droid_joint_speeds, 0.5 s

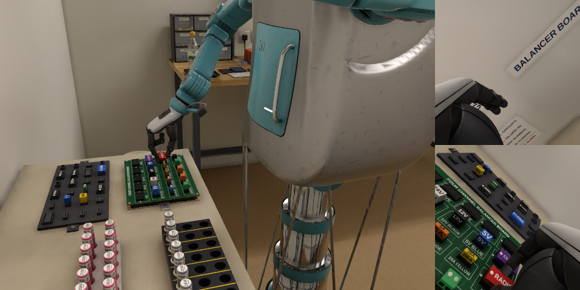R joints 12 74 -64 124 -4 -48 85, 309 -319 40, 1 0 -100, 100 0 1, 6, tips 15 32 124, 15 62 125, 7 45 63. L joints 99 -4 -56 73 48 -109 59, 516 -36 506, 0 0 -100, -100 0 0, 96, tips 15 12 123, 21 -106 124, 4 -106 125. Torso joints 445. Base. Camera 397 654 476, -23 -89 -39, -97 25 0

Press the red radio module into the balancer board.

[-0.06, 0.03, 0.02, -0.10, -0.05, 0.25, 0.13, 1.00, 0.006, 0.052, -0.031, 0.011, -0.053, -0.034, 0.000, 0.001, -0.002, 0.00, 0.00, 0.00, -0.01, 0.00, 0.01, 0.00, 0.00, 0.000, 0.000, 0.000, 0.000, 0.000, 0.000, 0.000, 0.000, 0.000, 0.000, 0.000, 0.000, 0.000]
